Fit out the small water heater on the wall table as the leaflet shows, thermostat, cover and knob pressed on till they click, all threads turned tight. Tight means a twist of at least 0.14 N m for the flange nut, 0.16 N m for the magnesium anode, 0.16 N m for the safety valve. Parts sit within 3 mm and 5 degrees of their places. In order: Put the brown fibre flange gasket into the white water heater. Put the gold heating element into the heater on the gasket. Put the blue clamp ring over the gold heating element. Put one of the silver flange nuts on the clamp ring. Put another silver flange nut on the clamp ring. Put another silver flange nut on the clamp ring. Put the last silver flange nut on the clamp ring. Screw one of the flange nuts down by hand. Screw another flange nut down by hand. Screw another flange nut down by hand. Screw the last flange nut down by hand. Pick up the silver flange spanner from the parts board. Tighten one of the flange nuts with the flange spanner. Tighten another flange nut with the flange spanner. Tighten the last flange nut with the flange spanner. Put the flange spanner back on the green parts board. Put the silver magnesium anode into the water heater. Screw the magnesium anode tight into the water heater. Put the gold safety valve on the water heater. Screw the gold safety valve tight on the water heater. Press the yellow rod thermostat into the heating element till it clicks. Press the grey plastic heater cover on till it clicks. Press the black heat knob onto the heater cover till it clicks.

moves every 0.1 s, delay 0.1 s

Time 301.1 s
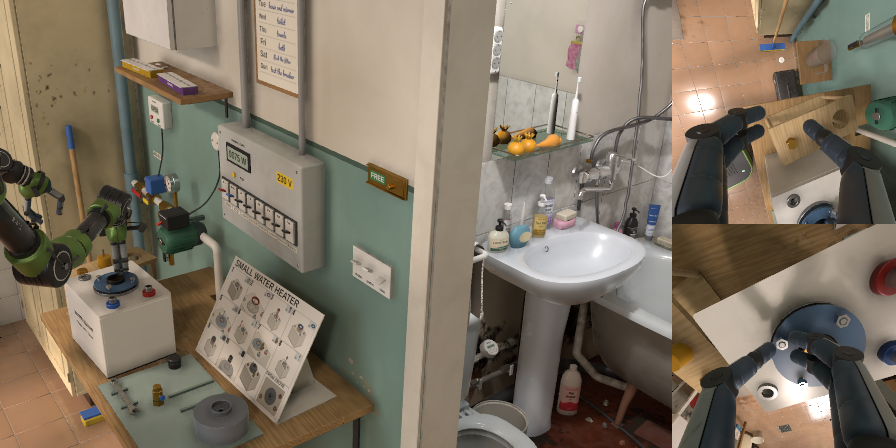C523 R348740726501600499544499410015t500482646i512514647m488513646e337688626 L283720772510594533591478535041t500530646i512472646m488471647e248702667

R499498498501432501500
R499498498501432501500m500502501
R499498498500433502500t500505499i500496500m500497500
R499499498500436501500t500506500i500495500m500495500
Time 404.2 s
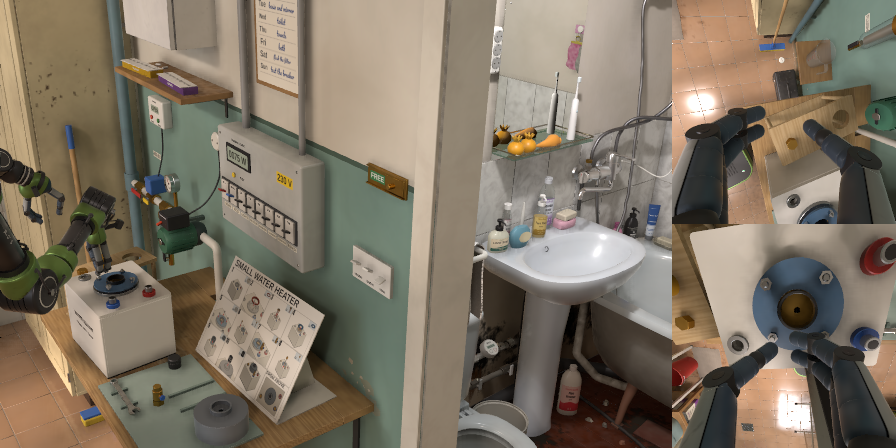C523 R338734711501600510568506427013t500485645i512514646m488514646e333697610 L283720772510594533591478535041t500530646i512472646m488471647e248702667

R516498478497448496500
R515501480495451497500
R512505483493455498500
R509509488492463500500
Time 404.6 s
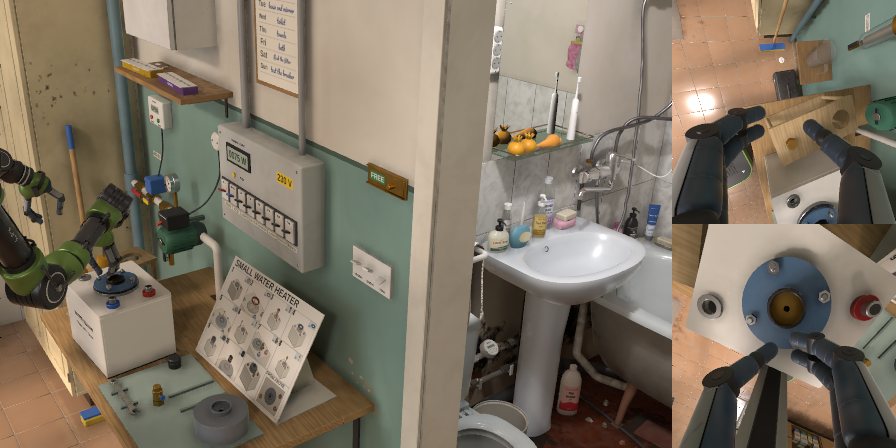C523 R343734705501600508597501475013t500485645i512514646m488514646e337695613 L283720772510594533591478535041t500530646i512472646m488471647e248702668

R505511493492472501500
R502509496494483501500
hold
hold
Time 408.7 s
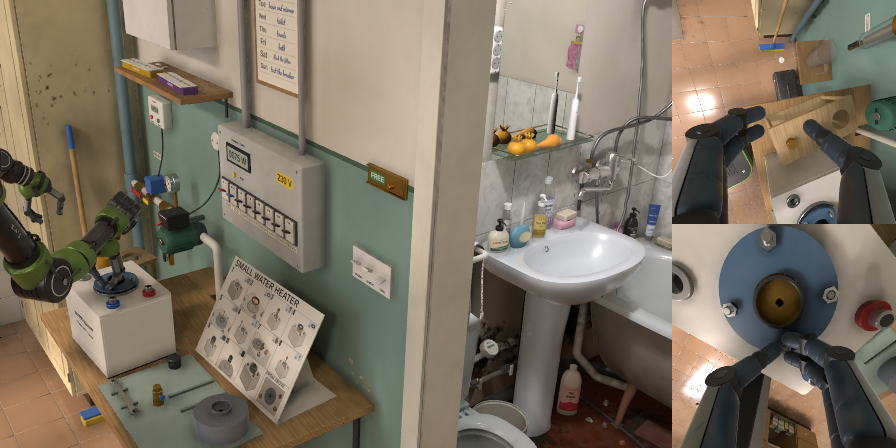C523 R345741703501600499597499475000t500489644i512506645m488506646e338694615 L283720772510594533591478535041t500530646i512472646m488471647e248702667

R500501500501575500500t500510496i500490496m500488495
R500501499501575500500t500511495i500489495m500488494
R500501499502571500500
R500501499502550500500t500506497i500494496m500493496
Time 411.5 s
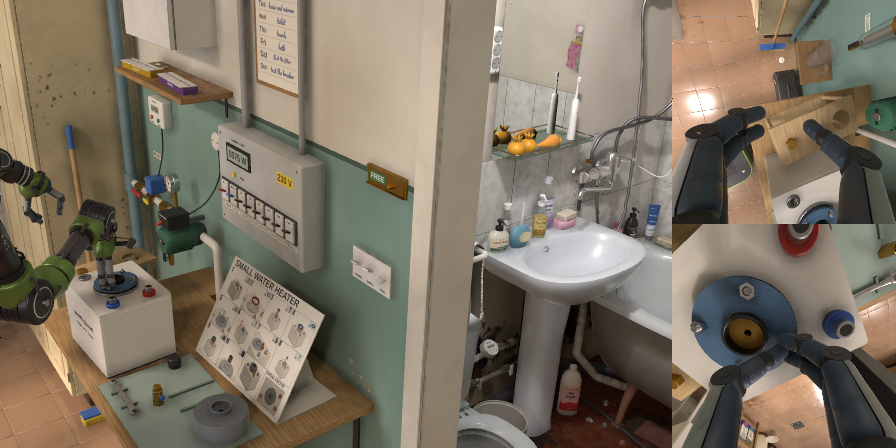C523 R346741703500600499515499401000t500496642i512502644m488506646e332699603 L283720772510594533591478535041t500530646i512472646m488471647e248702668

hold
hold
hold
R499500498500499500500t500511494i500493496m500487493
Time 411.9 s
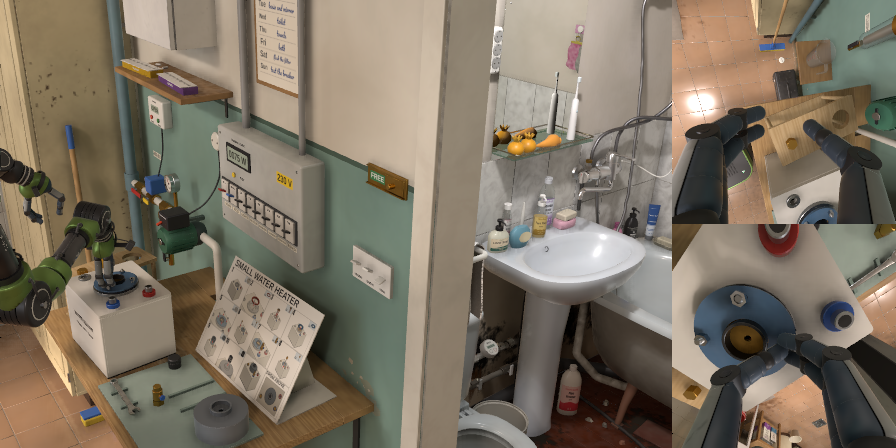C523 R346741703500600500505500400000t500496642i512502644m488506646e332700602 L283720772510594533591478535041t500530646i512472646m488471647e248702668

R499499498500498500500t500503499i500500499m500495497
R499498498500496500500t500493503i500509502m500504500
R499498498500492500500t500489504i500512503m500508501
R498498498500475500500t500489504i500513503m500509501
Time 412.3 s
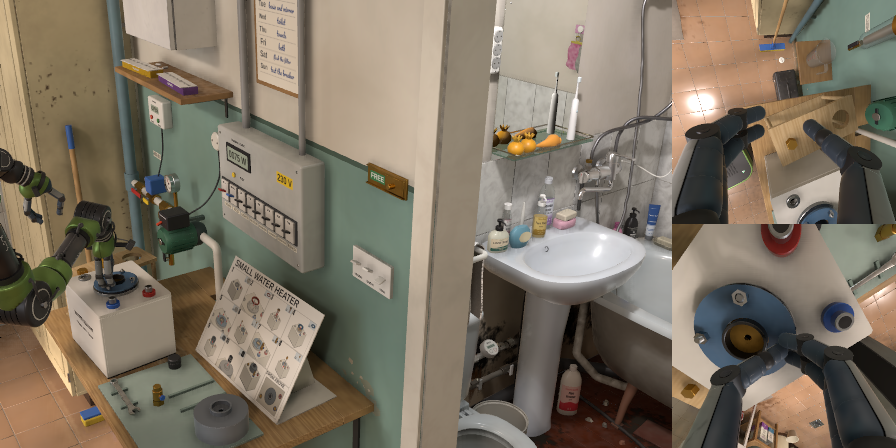C523 R346740703500600500508500400000t500494643i512504644m488507646e332700602 L283720772510594533591478535041t500530646i512472646m488471647e248702668

R498499498500455500500t500492502i500511502
R499498499500439500500i500504500m500503500
R500499499501431501500t500499500i500501500m500499500
R500499499501429501500i500498500m500499500
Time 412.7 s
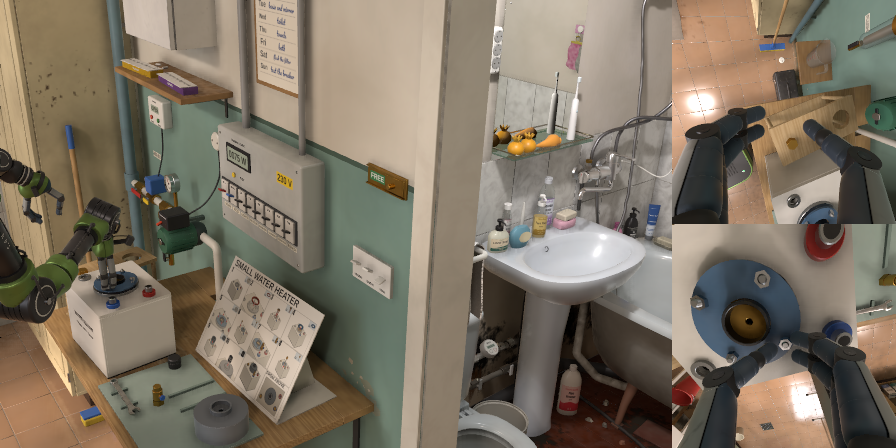C523 R345740703501600499553498415014t500484646i512516646m488515647e334699604 L283720772511594533591478535041t500530646i512472646m488471647e248702667

R500500499501428501500t500505500i500496500m500496500
R500500499500428501500t500506500i500495500m500495500
R499500499500431501500t500506500i500495500m500495500
R499500498500451502500t500501500i500495500m500495500
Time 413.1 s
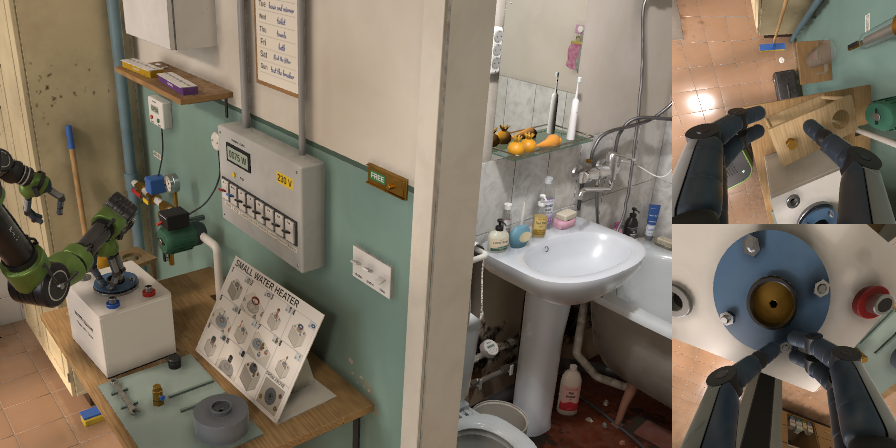C523 R345741703502600500598498479007t500488646i512512647m488511647e338694614 L283720772510594533591478535041t500530646i512472646m488471647e248702668

R499501498499478501500i500495500m500500499
R500501499499514501500i500495500m500500499
R500501499500543500500t500506498i500497499m500496499
R500501499500562500500t500514494i500493496m500489496
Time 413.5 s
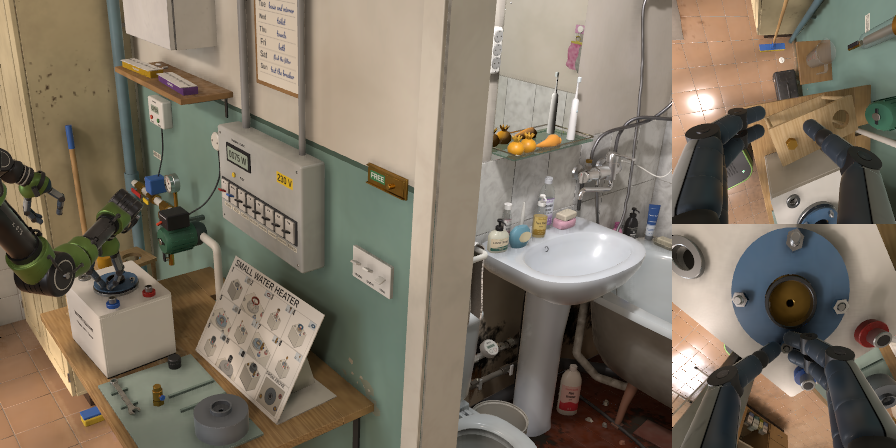C523 R345741703500600500600500499005t500488646i512507647m488511646e339691620 L283720772510594533591478535041t500530646i512472646m488471647e248702667

R500500499500570500500t500521489i500489493m500483493
R500500499501573500500t500521489i500487493m500482492
R501501498501574500500t500517491i500491496m500486494
R501502498501575500500t500512494
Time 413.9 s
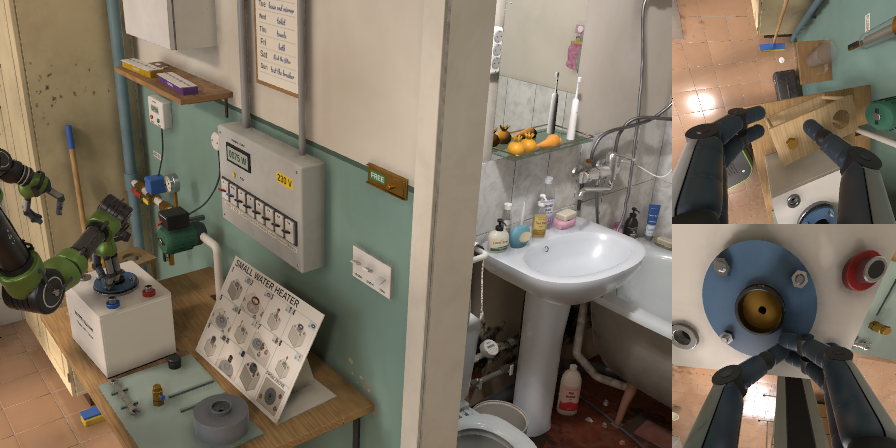C523 R345741703501600499573499431000t500497642i512503644m488507646e336696610 L283720772511594533591478535041t500530646i512472646m488471647e248702667

R501501498501571500500
R500500498502550500500t500507497i500496498m500492496
Rt500497501i500505501m500501499
R499499498501508500500t500489503i500511503m500507501
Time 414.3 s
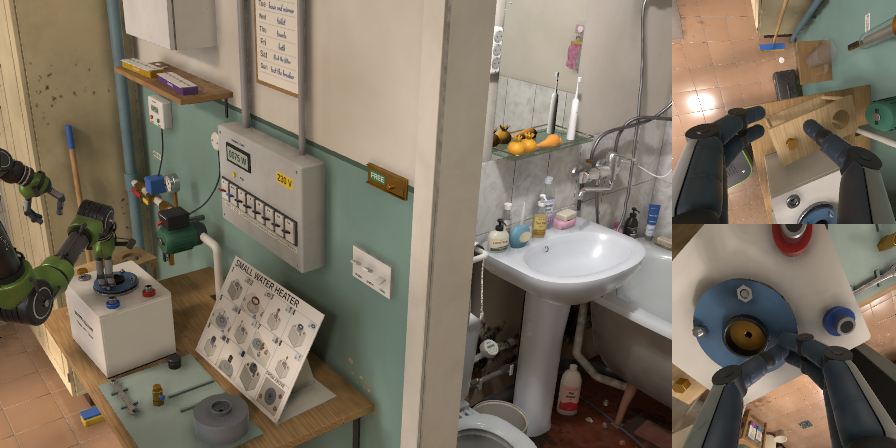C523 R346741704500600499512499401000t500496642i512503644m488507646e332699603 L283720772510594533591478535041t500530646i512472646m488471647e248702668

R499498498500496499500t500488503i500512503m500508501
R498498497500476499500t500488503i500512503m500508502
R498499498500455500500t500494502i500509502
R499498498500439500500t500499500i500502500m500501500
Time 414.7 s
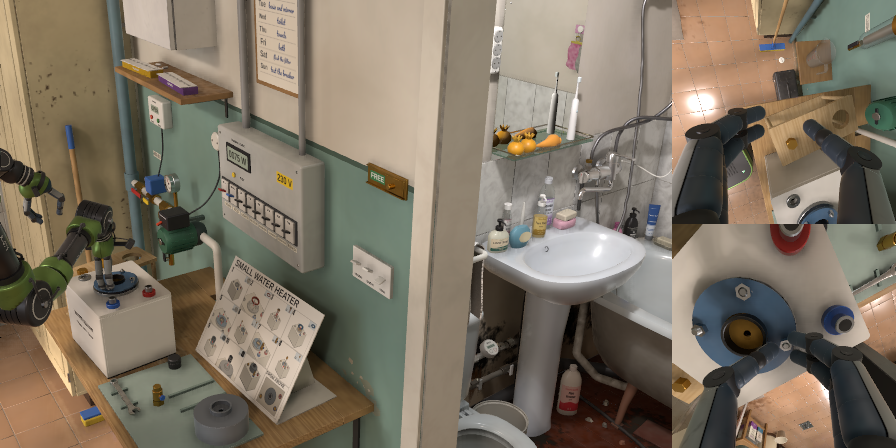C523 R345740703501600499521499402013t500484645i512514647m488514647e332700602 L283720772510594533591478535041t500530646i512472646m488471647e248702668

R500499499500431501500t500501500i500499500
R500499499501429501500
R500500499501428502500t500504500i500495500m500496500
R500500499500428502500t500505500i500494500m500495500
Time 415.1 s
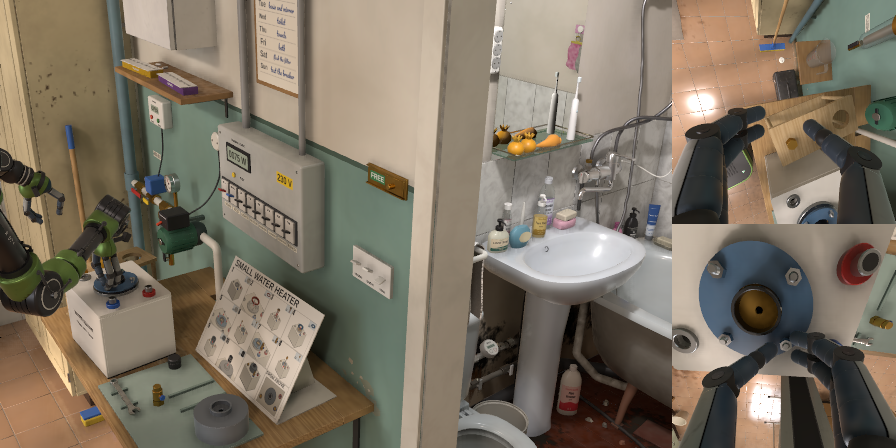C523 R345741703501600499582498443013t500484646i512515647m488514646e336697609 L283720772510594533591478535041t500530646i512472646m488471647e248702668

R499500499500431501500t500505500i500494500
R499500499500451501500t500505500i500494500m500495500
R499500498500478501500t500500499i500494500m500500499
R500501498499514500500t500505497i500497498m500496498
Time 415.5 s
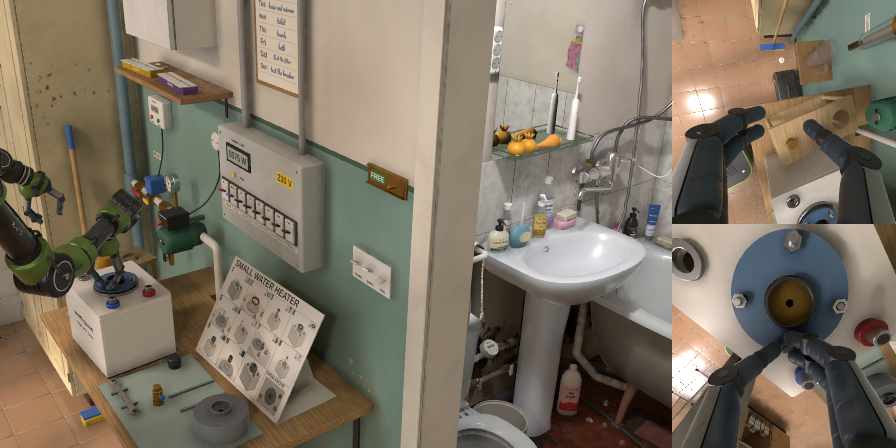C523 R345741703500600500600500507004t500489646i512508647m488511647e339691620 L283720772510594533591478535041t500530646i512472646m488471647e248702667

R500501499500543500500t500512494i500492496m500490496
R500500499500562500500t500518491i500489493m500485493
R500500499500570500500t500519491m500483493
R501501499501573500500t500514493m500486494
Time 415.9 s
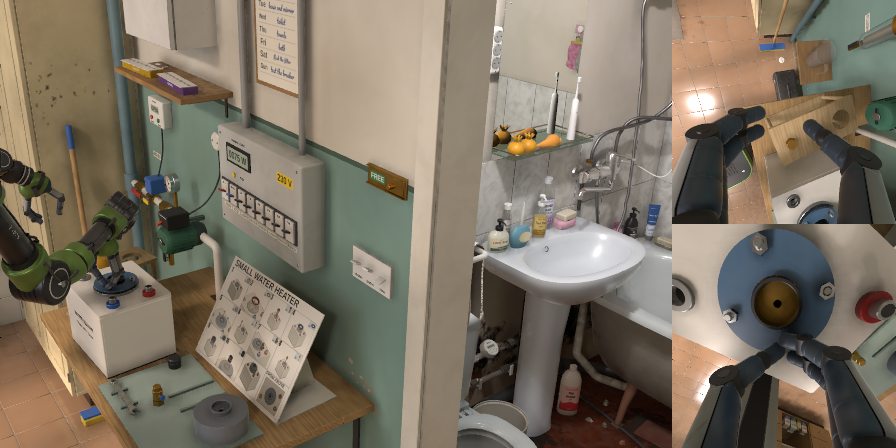C523 R345741703501600499594499465000t500496642i512502644m488509646e338694615 L283720772510594533591478535041t500530646i512472646m488471647e248702667

R501502499501574500500i500493496
R502502498501574500500t500512494i500492496
R502501498501570500500
R501500498502550500500t500507496i500496498m500497498
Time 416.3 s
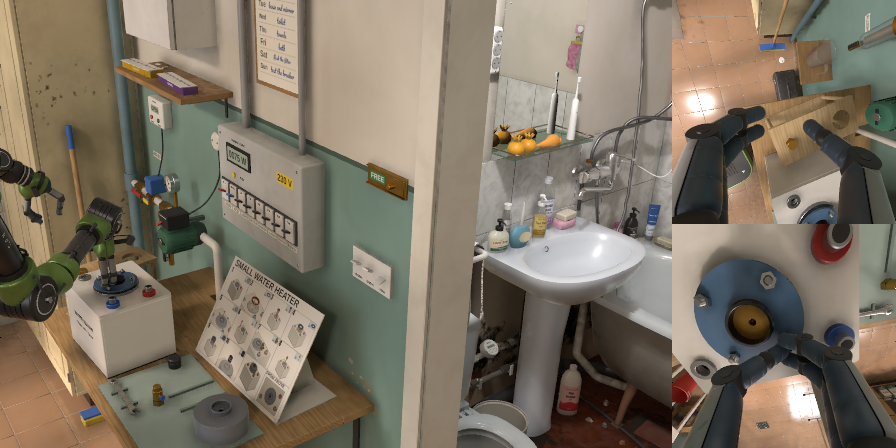C523 R345741704500600499539499408000t500497642i512502643m488503643e334698605 L283720772510594533591478535041t500530646i512472646m488471647e248702668

R500499497502526499500t500496501i500505501m500505501
R499498497501508499500t500489504i500511503m500510503
R499498497500500500500t500489504i500511503m500510503
R499498498500498500500t500491503i500510503
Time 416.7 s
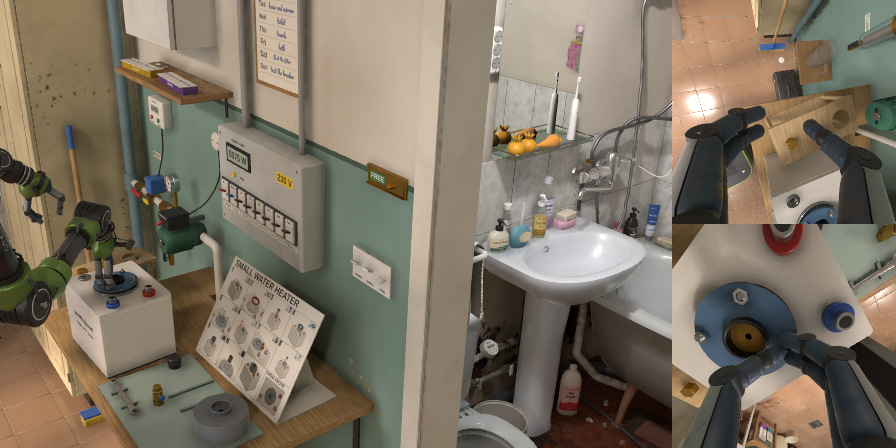C523 R345740703500600500509500400000t500491644i512507644m488509645e332700602 L283720772510594533591478535041t500530646i512472646m488471647e248702668

Ri500508502
Ri500503501
R500499499i500501500
Ri500499500
hold
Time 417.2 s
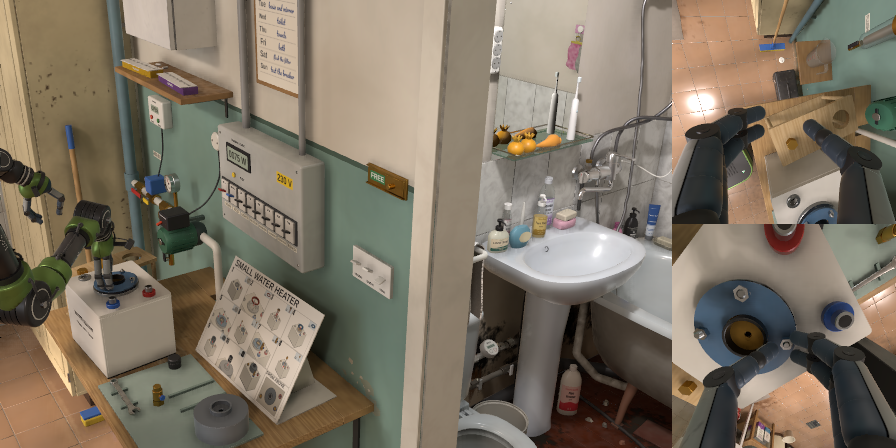C523 R345740703500600500510500401012t500485645i512515647m488514647e332700602 L283720772510594533591478535041t500530646i512472646m488471647e248702668

R500500498500488500500
R501500498500467500500
R501500498500447500500
R501499498500435501500
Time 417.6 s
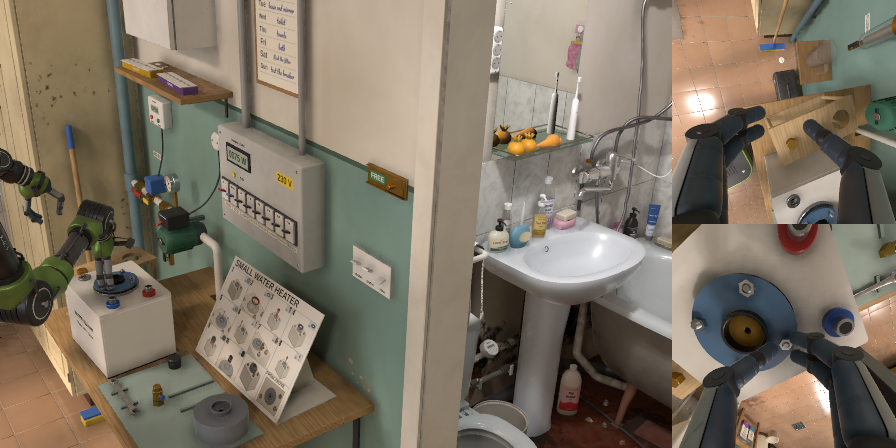C523 R345741703501600499529499404012t500485645i512514647m488514647e332699602 L283720772510594533591478535041t500530646i512472646m488471647e248702668

R500499499501430501500
R500499499501428501500
R499500499501428501500t500505500i500495500m500495500
R499501498500427501500
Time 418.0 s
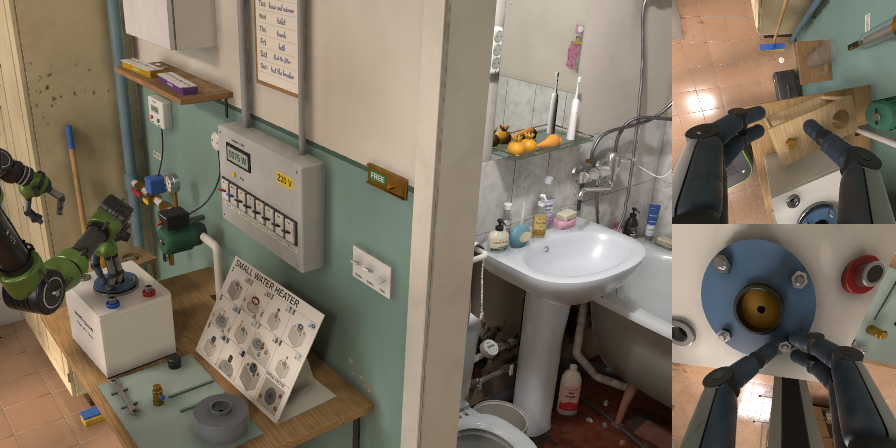C523 R345741703501600500587499451012t500485646i512514647m488514647e336696610 L283720772510594533591478535041t500530646i512472646m488471647e248702668

R499501498500440502500t500505500i500495500m500495500
Rt500499500i500494500m500495500
R500501498499496501500i500495500m500499500
R501500499499530500500t500505498i500497499m500496499
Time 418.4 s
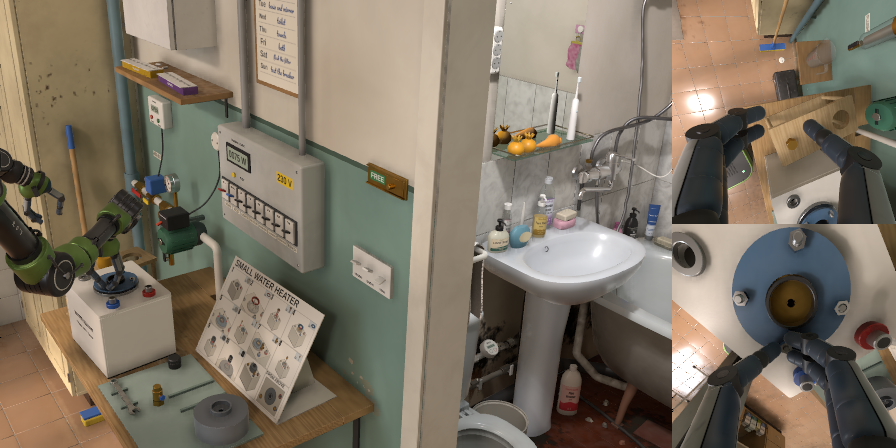C523 R345741703500600501600500509004t500488646i512508647m488509647e340691620 L283720772510594533591478535041t500530646i512472646m488471647e248702667

R500501499500554500500t500514494i500492495m500491495
R500500499500567500500t500521490i500488493m500485493
R500500499501572500500t500522489i500487493m500484492
R501500499501573500500t500520490i500489495
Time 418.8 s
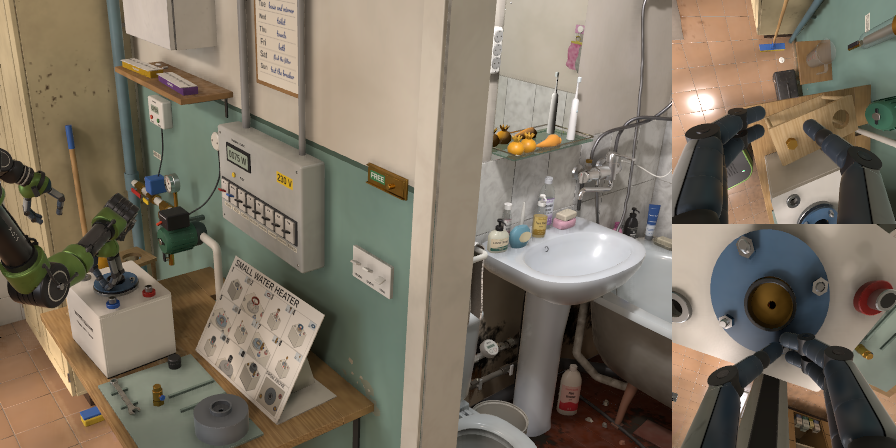C523 R345741703500600499589499455000t500492644i512502644m488507646e338694614 L283720772510594533591478535041t500530646i512472646m488471647e248702667

R501502499501574500500t500513493
R501502498501574500500i500492496
R501501498501561500500t500511494i500494497m500488494
R500500498t500503499i500501500m500496498
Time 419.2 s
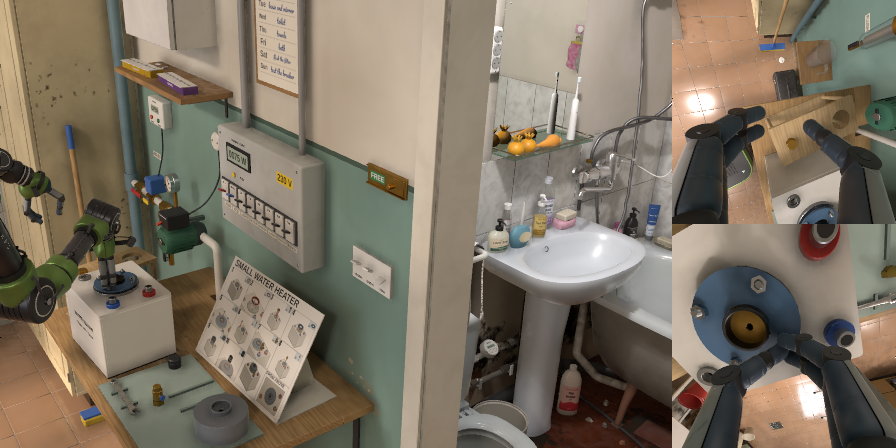C523 R345741703500600499529499404000t500496642i512501644m488506646e333699604 L283720772510594533591478535041t500530646i512472646m488471647e248702668

R499499498501516500500t500493502i500509502m500505500
R499498498500503499500t500489503i500512503m500508501
R499498498500486499500i500513503m500509501
R499499498500464499500t500493502i500512503m500508501
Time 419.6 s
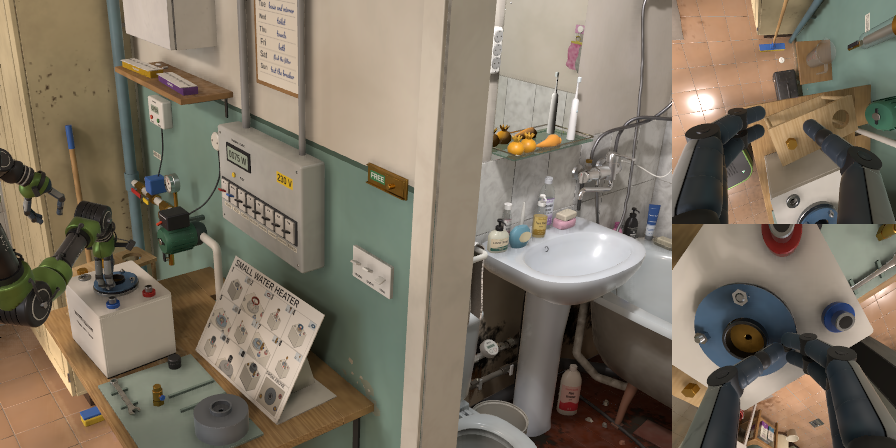C523 R346741703500600500508500400003t500489644i512508645m488511646e332700602 L283720772510594533591478535041t500530646i512472646m488471647e248702668

R499499498500445500500i500505501m500503501
R500499499500434501500i500501500m500500501
R500499499501430501500i500498500m500499500
R500499499501428501500
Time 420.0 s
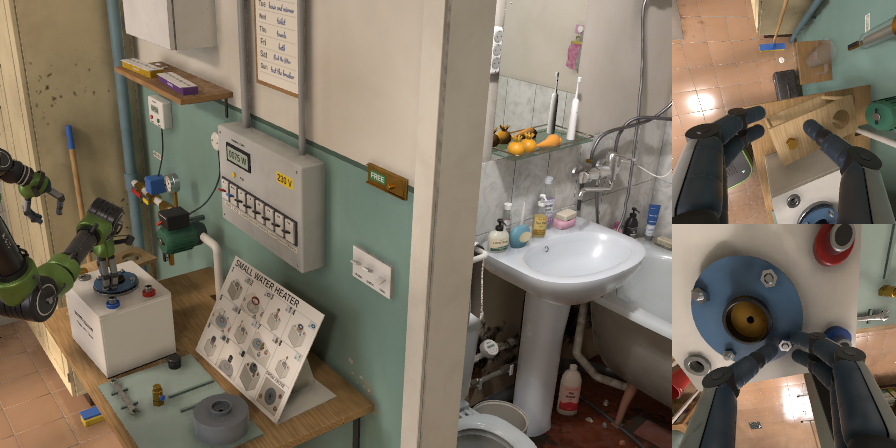C523 R345741703501600499561499421014t500485645i512516647m488515647e334698605 L283720772510594533591478535041t500530646i512472646m488471647e248702668

R499499499501428501500t500505500i500495500m500494499
R499500498500427501500i500495500m500495500
R499500498500440502500i500494500m500495500
R499500498t500499500i500494500m500498500
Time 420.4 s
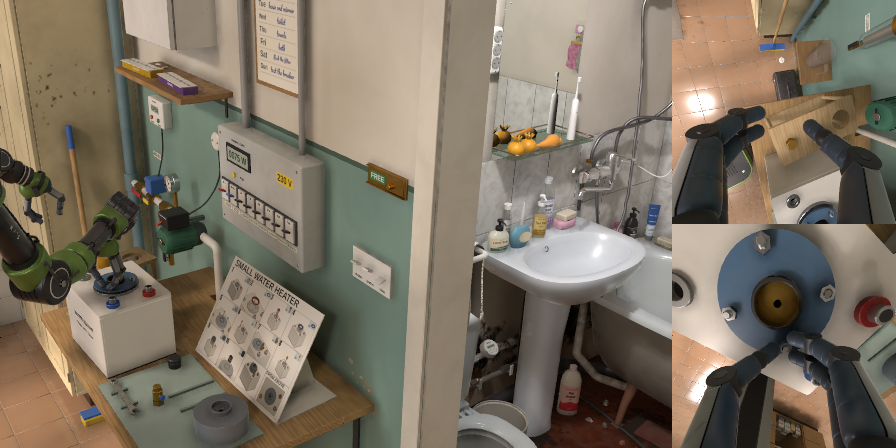C523 R345741703501600501599499488006t500488646i512511647m488511647e338694616 L283720772510594533591478535041t500530646i512472646m488471647e248702668

R500501498499496501500t500499500i500494500m500501500
R500500499499530500500t500504499i500497499m500497499
R500500499500554500500t500513495i500493496m500491496
R500500499500567500500t500519491i500489494m500485494
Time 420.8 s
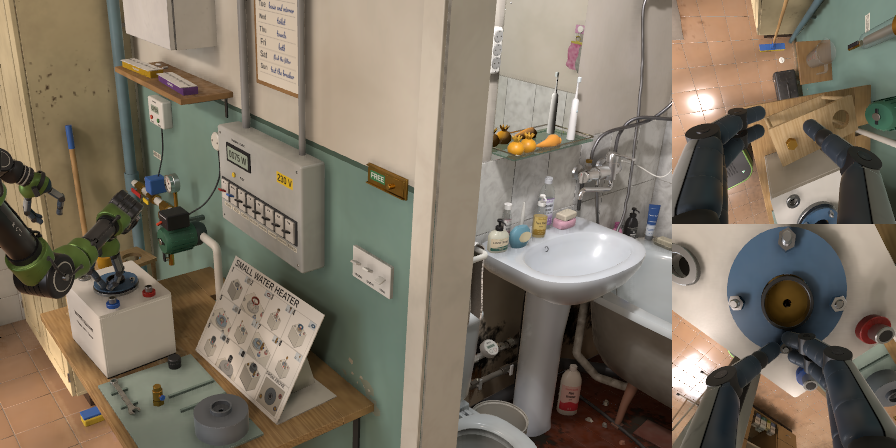C523 R345741703500600500600500491003t500488646i512506647m488511647e339692619 L283720772510594533591478535041t500530646i512472646m488471647e248702667

R500500499500572500500t500520489i500488493m500482492
R501500499501573500500i500492496m500482492
R501502499501574500500t500512494i500493497m500487494
R501502499501574500500t500513493i500492496m500486493
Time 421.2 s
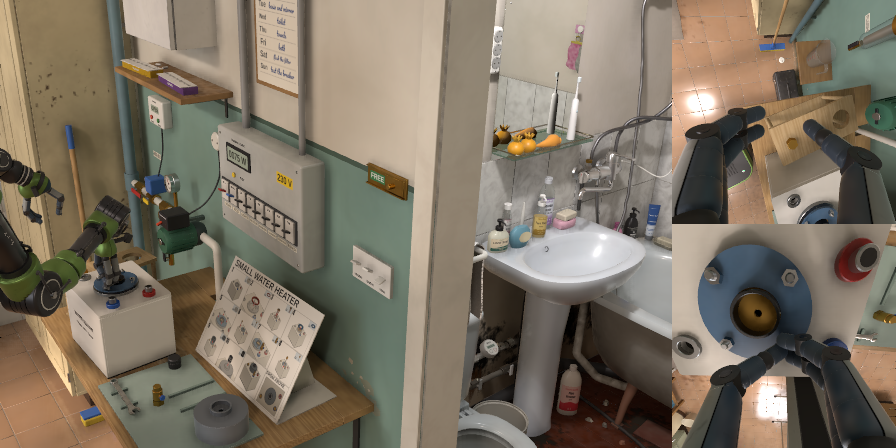C523 R345741703500600499564499424000t500495642i512501643m488508646e336697609 L283720772511594533591478535041t500530646i512472646m488471647e248702667

R501501499502561500500t500511494i500494497m500488494
R500500498t500503499i500502500m500495498
R499499498501515500500t500493502i500510502m500503500
R499498498500502500500t500490503i500513503m500506501
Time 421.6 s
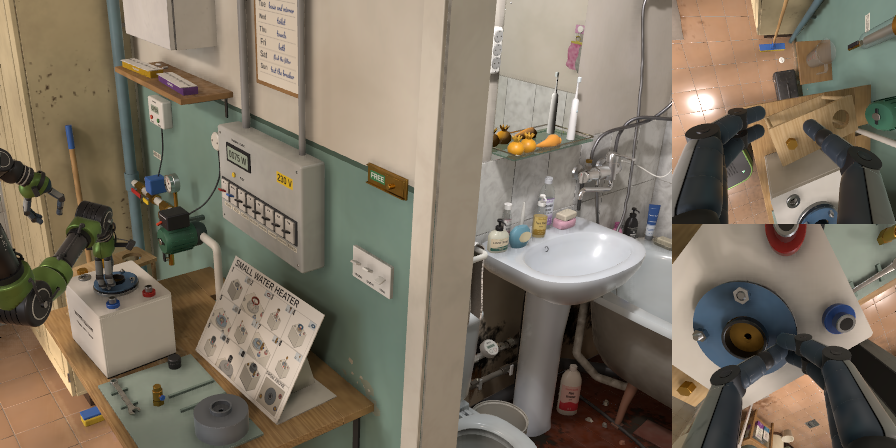C523 R346741703500600500509500400000t500495642i512502643m488508646e332700602 L283720772510594533591478535041t500530646i512472646m488471647e248702668

R499498499500498500500t500490503m500507501
Rt500492503i500509503
Rt500497501i500504501m500502500
Ri500501500
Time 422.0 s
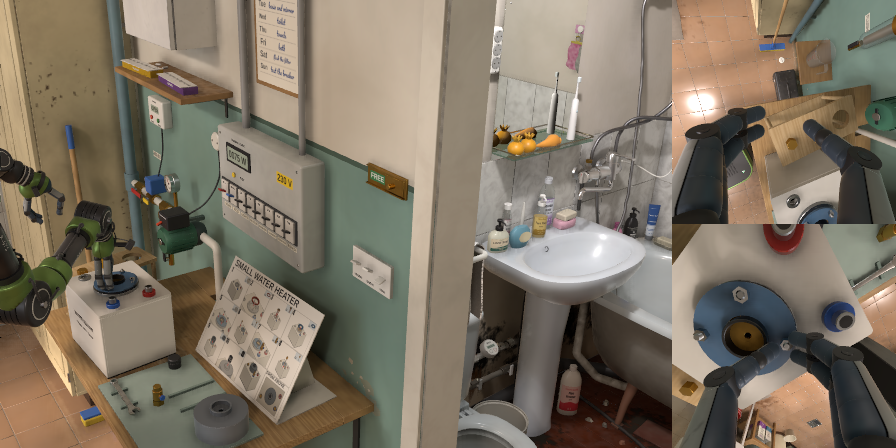C523 R345741703500600500510500400011t500486645i512514647m488514647e332700602 L283720772510594533591478535041t500530646i512472646m488471647e248702668

hold
Rt500498501
R500499499500496500500
R500500498500478499500
R500500497500456499500
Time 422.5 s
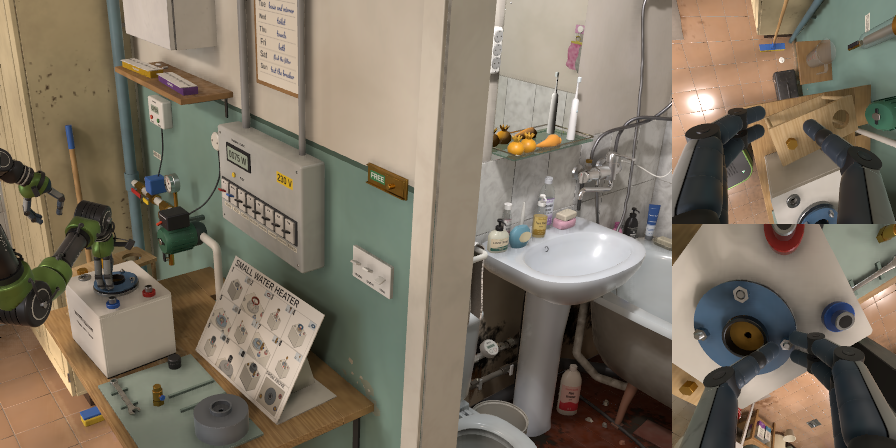C523 R345740703500600500510500401011t500486645i512514646m488514646e332700602 L283720772510594533591478535041t500530646i512472646m488471647e248702668

R501501498500439500500t500498500
R500500499500431501500
R500499499501429501500t500500499
R499499499501428501500t500505500i500496500m500496500
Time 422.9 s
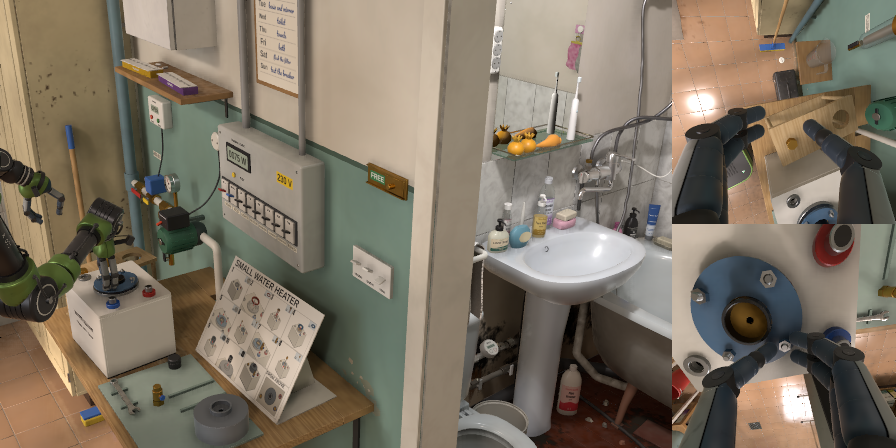C523 R345741703501600499561498421013t500484646i512514646m488514646e335698606 L283720772510594533591478535041t500530646i512472646m488471647e248702668

R499500498501427501500
R499501498500431501500t500505500i500495500m500496500
R499501498499451501500t500500499i500495500m500495500
R499500498499478501500i500495500m500498500
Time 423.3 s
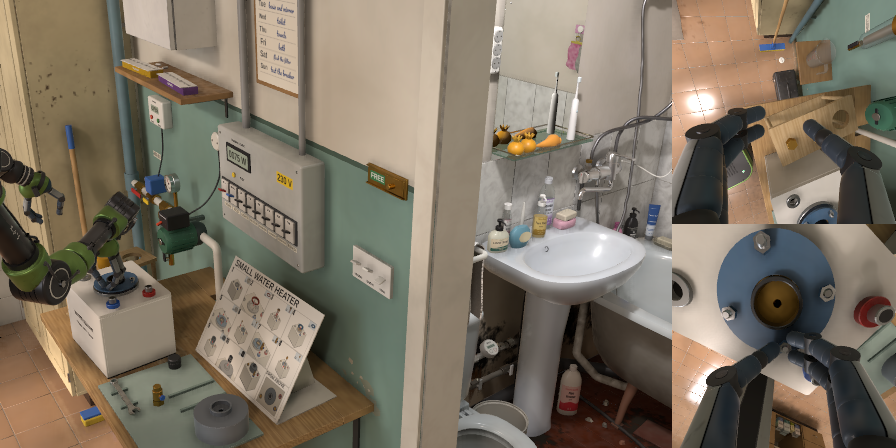C523 R345741703501600501599499488006t500487646i512511646m488511646e339693617 L283720772510594533591478535041t500530646i512472646m488471647e248702668

R500500499499514501500t500499500i500495500m500501500
R500500499500543500500t500504499i500498499m500497499
R500500499500562500500t500512495i500493496m500491496
R500500499501570500500t500519491i500488493m500485493
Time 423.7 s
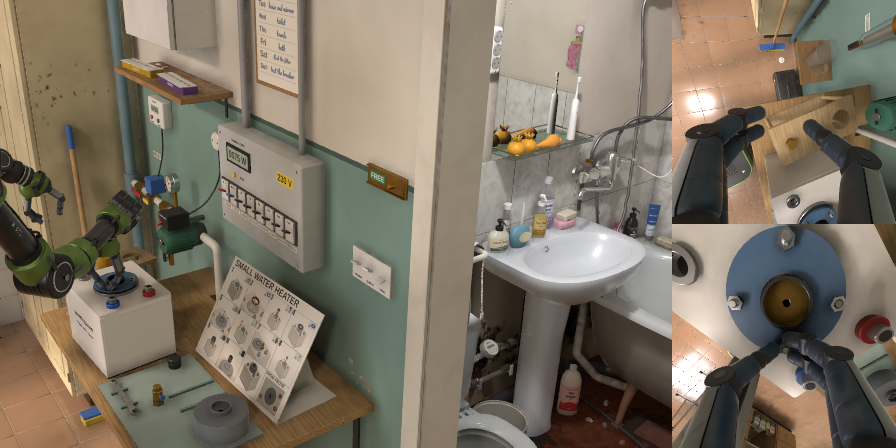C523 R345742703501600500600499491004t500487645i512507647m488510647e339692618 L283720772510594533591478535041t500530646i512472646m488471647e248702667

R500499499501573500500t500520490i500487494m500484493
R501499499501573500500t500518491i500488494
R501501498502573500500t500511494i500493496m500488494
R501501498502569500500i500493496
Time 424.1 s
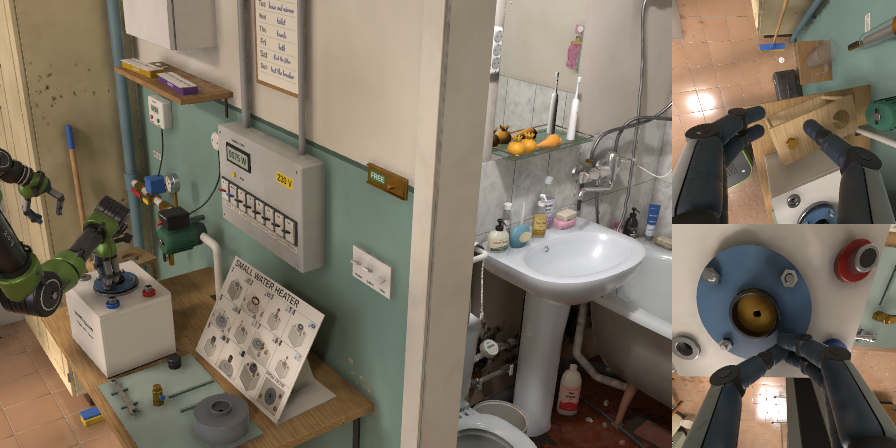C523 R345741703501600499564498423000t500496642i512501643m488506645e335697607 L283720772511594533591478535041t500530646i512472646m488471647e248702667

R500500498502550500500t500506497i500497498m500492496
R500499498502526500500t500497501i500506501m500501499
R499498499501508500500t500490504i500512503m500507501
R499497498500496500500i500513503m500508501
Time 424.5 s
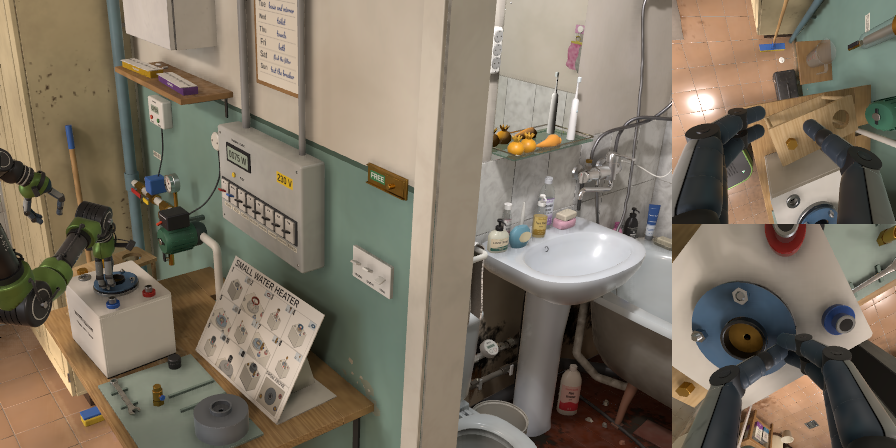C523 R346741703500600500509500400000t500495642i512502643m488507645e332700601 L283720772510594533591478535041t500530646i512472646m488471647e248702668

R499498498500476500500t500491503i500511503m500509502
R499499498500454499500m500504501
R500499499500438500500i500502501
R500499499500431500500m500499500
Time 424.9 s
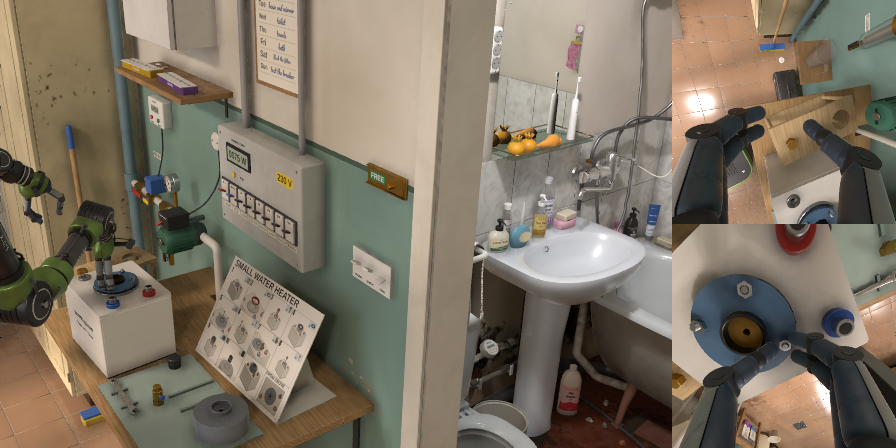C523 R345741703500600499528499404012t500485645i512514646m488515647e333699602 L283720772510594533591478535041t500530646i512472646m488471647e248702668

R500499499500429501500
R499499499501428501500t500504500i500495500m500496500
R499500499500427501500t500505500i500494500m500495500
R499500498500431502500t500505500i500494500m500495500
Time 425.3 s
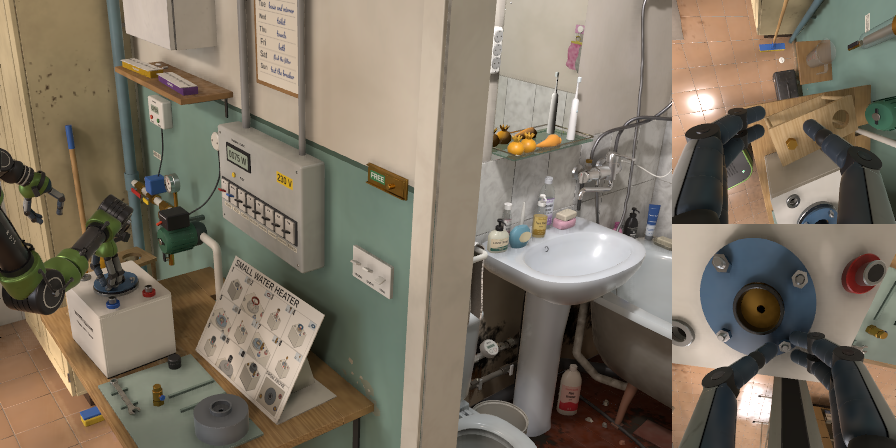C523 R345741703502600500587498451012t500485645i512514647m488514647e337696611 L283720772510594533591478535041t500530646i512472646m488471647e248702668

R499500498499451502500t500505500i500494500m500495500
R499501498499478501500t500499500i500494500m500500499
R500501499500514500500t500508496i500494497m500494497
R500501499500543500500t500515492i500490494m500488494
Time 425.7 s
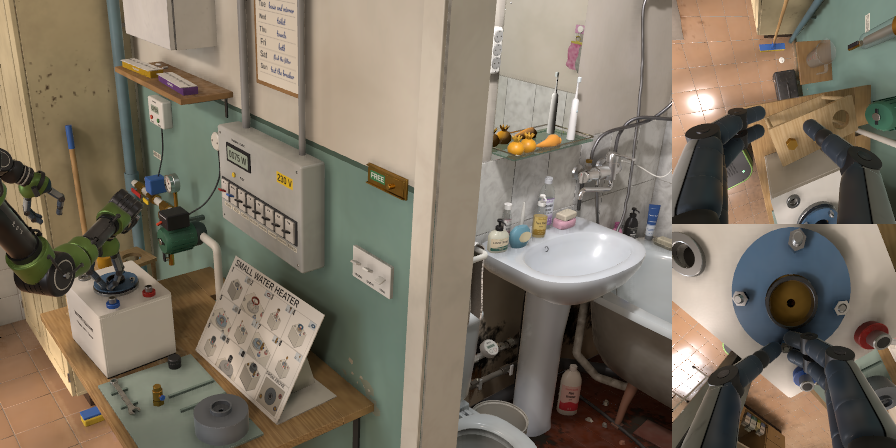C523 R345741703500600500600500508004t500488646i512508648m488510647e339691620 L283720772510594533591478535041t500530646i512472646m488471647e248702667

R500501499500562500500t500521488i500487492m500483492
R501501498500571500500t500518491i500492496
R501502499501574500500t500509496m500491497
R501502499501574500500t500510495i500494497m500490496
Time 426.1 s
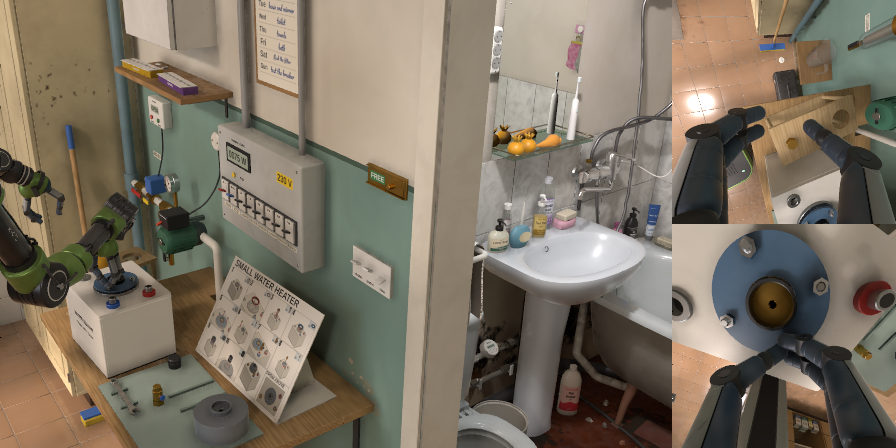C523 R345741703501600499590499456000t500496642i512502643m488506644e337695613 L283720772511594533591478535041t500530646i512472646m488471647e248702667

R501502498502574500500t500511495i500493497
R501501498502570500500
R500501498502550500500t500506497i500498498m500494497
R499500498502527500500t500497501i500506501m500502500
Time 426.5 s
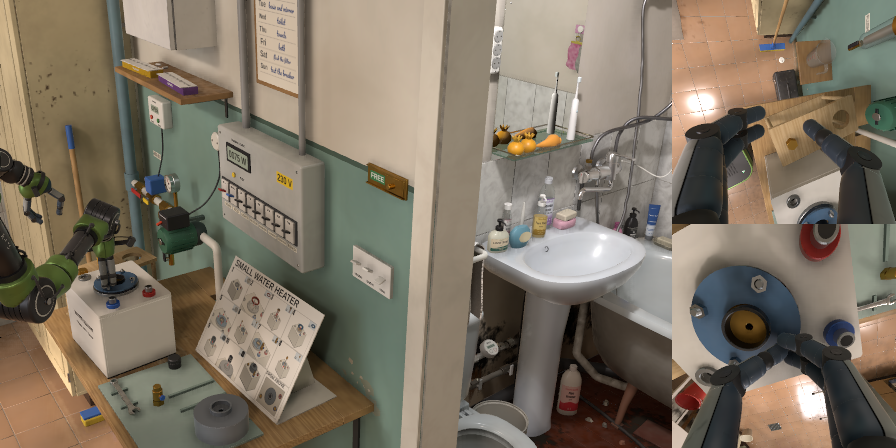C523 R345741703501600499530499405000t500495642i512501644m488506645e333699603 L283720772510594533591478535041t500530646i512472646m488471647e248702668

R499499498501509500500t500490504i500512503m500507502
R499498498501500500500t500489504i500512503m500509502
R499498498t500489504m500509503
Rt500494501i500506501m500505501
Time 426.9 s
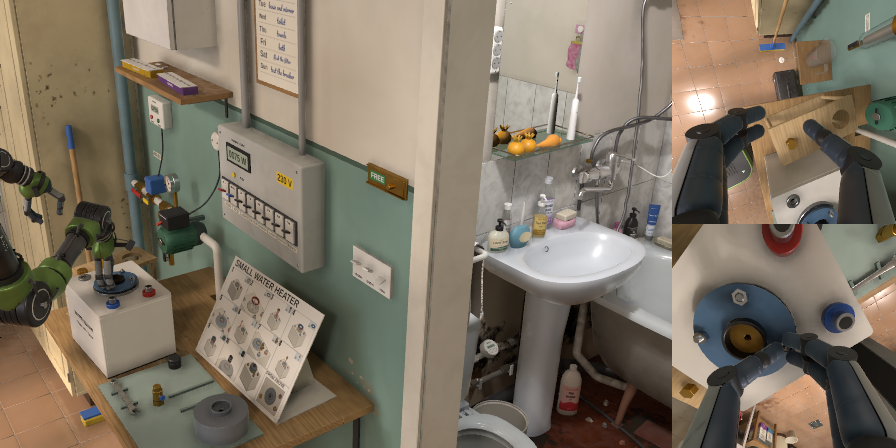C523 R345741703500600500509500400004t500488645i512509645m488511646e332700602 L283720772510594533591478535041t500530646i512472646m488471647e248702668

Ri500502500m500501500
hold
hold
hold
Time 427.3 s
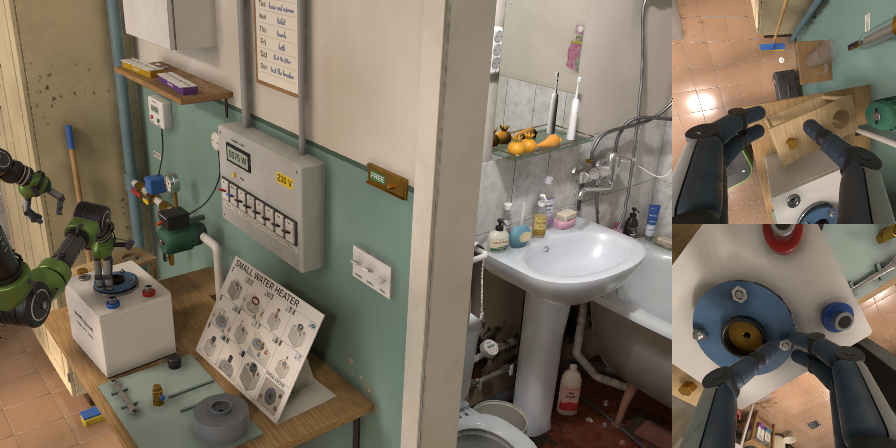C523 R345741703500600500510500401013t500485645i512514646m488515647e332700601 L283720772510594533591478535041t500530646i512472646m488471647e248702668

R500500499499478500500
R500500499499456500500
R500500499500437500500t500498501
R500500500501431501500
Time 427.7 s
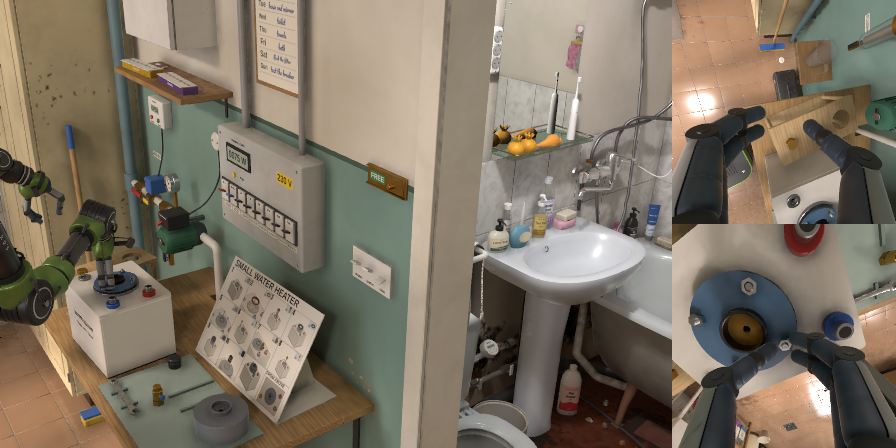C523 R345741703501600499536499407014t500484645i512514646m488515647e333699603 L283720772510594533591478535041t500530646i512472646m488471647e248702668

R500500499501428501500t500501500
R499500499500428502500t500505500i500497501m500496500
R499500498500427501500t500506500i500496501m500495500
R499500498500431502500t500506500i500496500m500495500
